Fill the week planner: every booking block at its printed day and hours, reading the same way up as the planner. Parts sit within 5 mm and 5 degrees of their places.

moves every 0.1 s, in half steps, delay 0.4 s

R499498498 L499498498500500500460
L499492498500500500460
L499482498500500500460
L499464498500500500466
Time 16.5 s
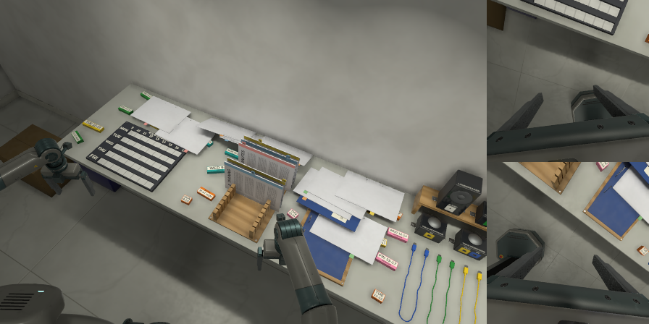C550 R538779363500600500600500497128e548706279 L333785443500600500600500498128e271731386

L499444498
L499438498
L497446497
L497466497
hold
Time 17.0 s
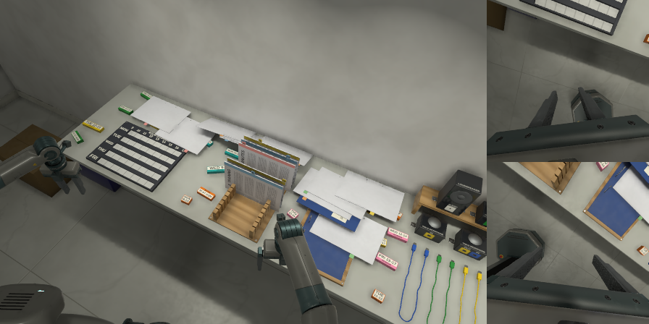C550 R538779363500600500600500497128e548706279 L333780443500600500600500498054e272729386

hold
hold
hold
hold
hold
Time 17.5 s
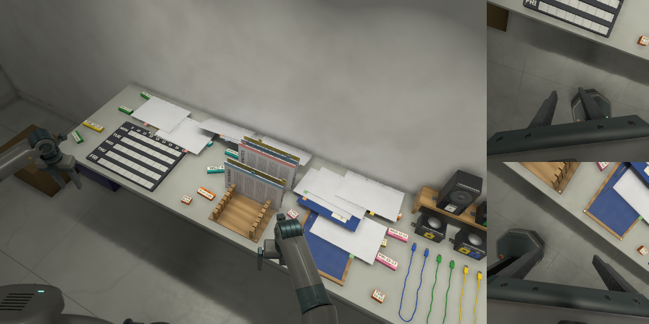C550 R538779363500600500600500497128e548706279 L333773443500600500600500498054e273725386

L497498497
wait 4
B502497499
B504492497
L500498498 B507486494
B510480492
B513475491
B516471489
B518466486
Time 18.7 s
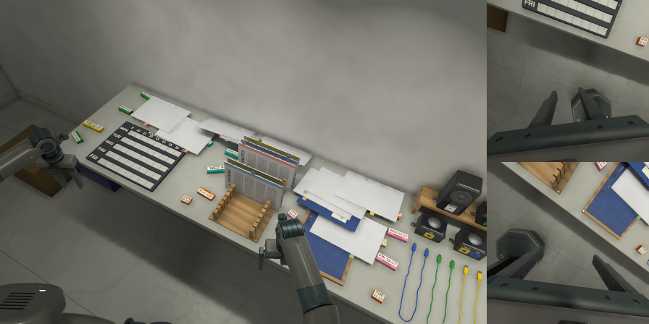C550 R541778363500600500600500497128e552706279 L336773445500600500600500497054e277725389

R499498498 B520461484
L500498498 B522457483
B524453482
B526449480
B528446479
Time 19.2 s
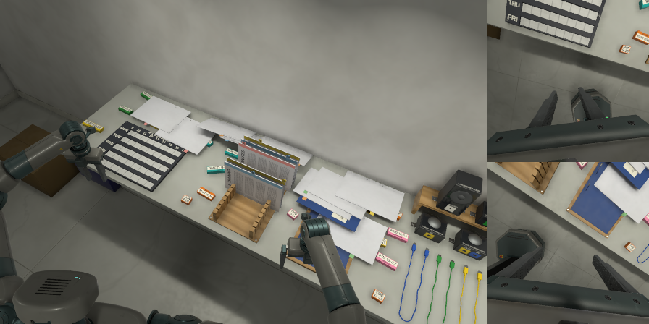C550 R563778365500600500600500492128e569706280 L362773456500600500600500492054e300725402

B529443478
B530440477
B531438475
B532437475
B532436475
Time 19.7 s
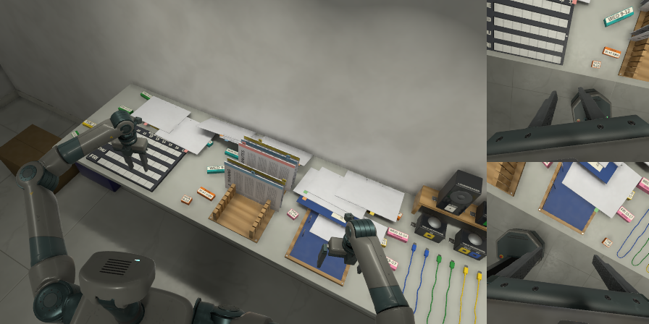C550 R598779364500600500599500484128e598706279 L405773471500600500599500484054e338725422

B532436475
B533435474
B533435474
B532436475
B532438476
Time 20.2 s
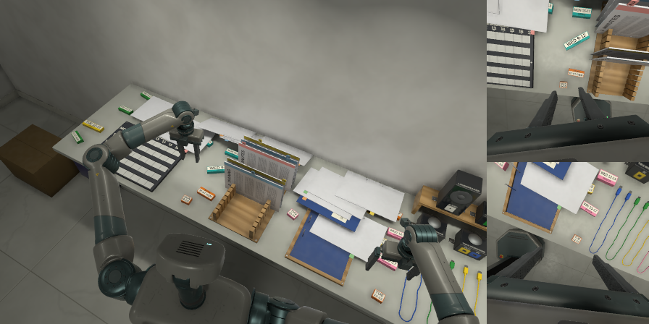C550 R637779360500600500597500476128e625706276 L454773483500600500597500476054e378725438

B531439476
B530441477
B528444478
B527448479
B525451480
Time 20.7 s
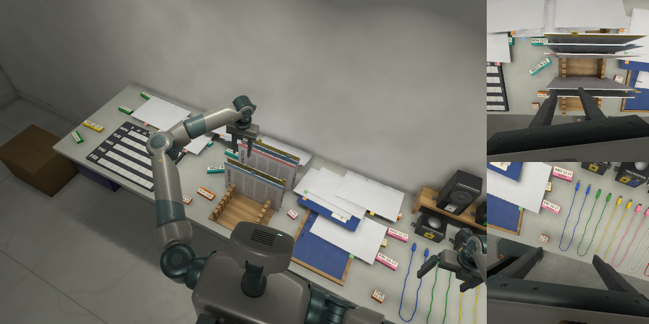C550 R684779351500600500594500466128e667706267 L515773492500600500594500466054e439725457

B523454482
B521458484
B520463485
B517467487
B514472489
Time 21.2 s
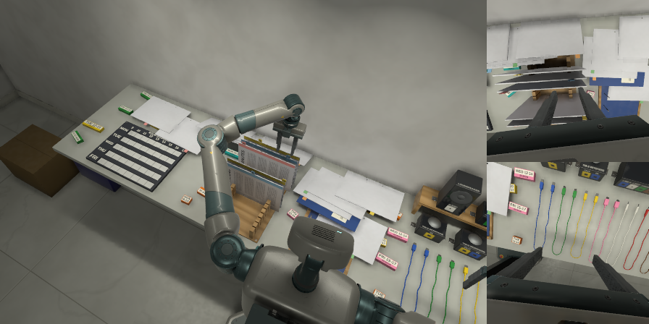C550 R718779341500600500591500458128e694706259 L560773495500600500591500459054e482725465

B512478491
B510483493
B506488495
B503493498
hold
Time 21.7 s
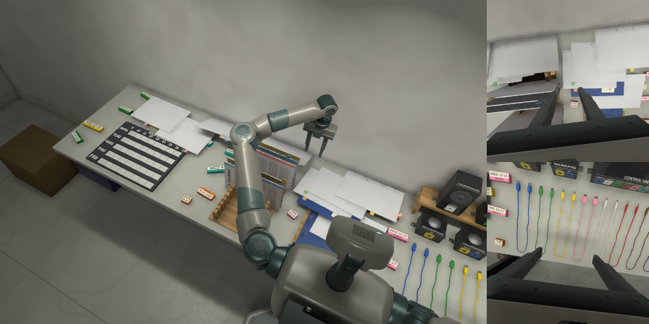C550 R737779334500600500589500454128e708706253 L586773494500600500589500455054e505725468

hold
hold
hold
hold
hold
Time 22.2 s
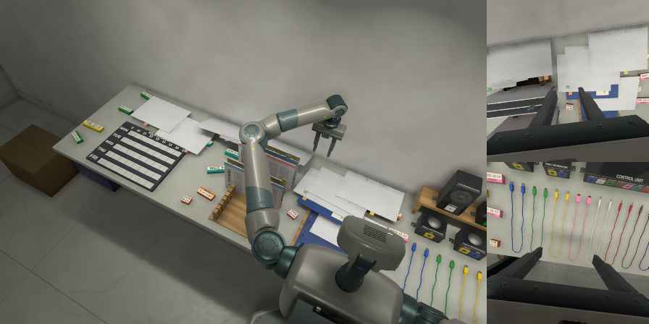C550 R741779332500600500588500453128e714706251 L592773494500600500589500454054e513725469

hold
hold
L503502495500496500500
L514508487500492500500
L531516475500484500500
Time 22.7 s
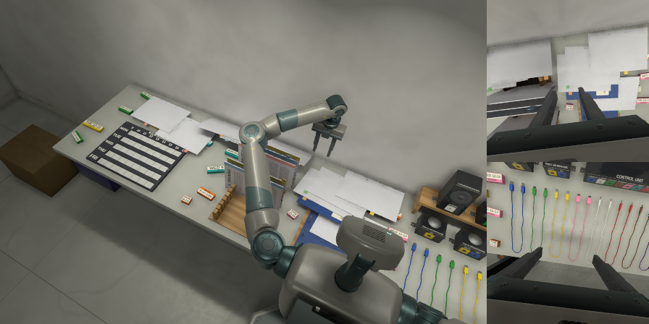C550 R742779332500600500588500453128e714706251 L593773494500600500589500454054e514725469

L546526464500476500500
L562536450500466500500
L577542441500458500500
L585546435500454498500
L590548432500454498500
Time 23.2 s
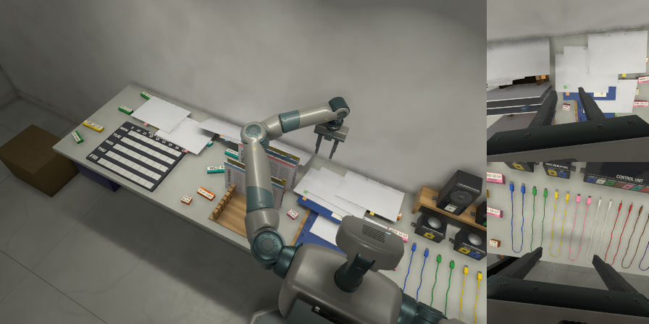C550 R741779332500600500588500453128e714706251 L597775491500600500592500461054e517726470

L590550430500452498500
L590550430500452500500
L590550430500452500500e587514489
L590550430500452500500
L590548430500452498500
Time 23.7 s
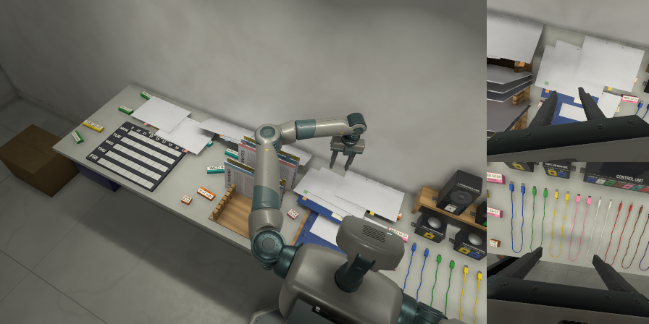C550 R742779332500600500589500453128e714706251 L614784480500600500599500489054e528729471

L590548432500452498500
L590548432500452498500
L590550430500452498500
L590548430500452498500
L590550430500454498500
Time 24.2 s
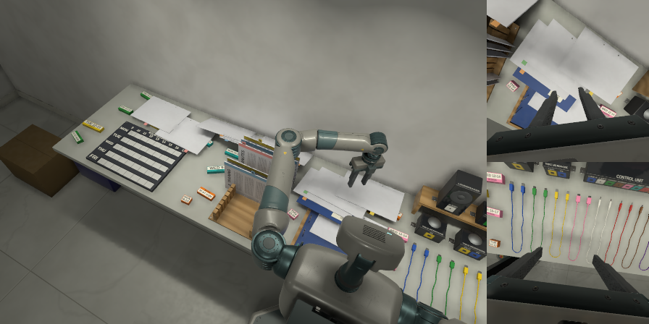C550 R742779332500600500589500453128e714706251 L636796464499600500596501528054e552733468

L590550432500454498500
L590548432500452498500
L590548432500452498500
L590548430500452498500
L590550432500454498500
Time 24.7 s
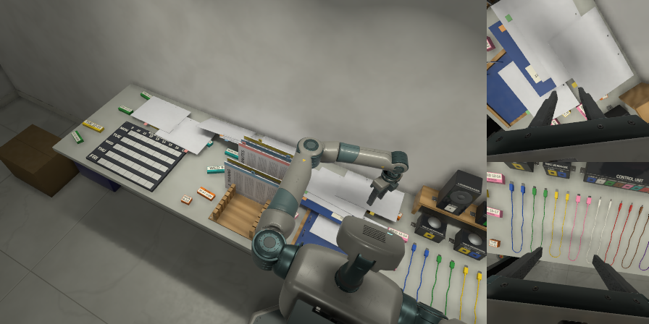C550 R742779332500600500588500453128e714706251 L656808449499600500580501560054e572739461

L585550435500456498500
L567552447500464498500
L549552461500474498500
L526546478500484498500
L511536490
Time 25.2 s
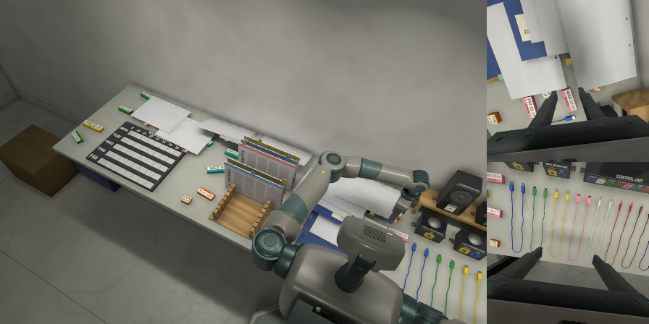C550 R742779332500600500589500453128e714706251 L676819435499600499555501584054e592746448

L501520496
hold
hold
hold
hold
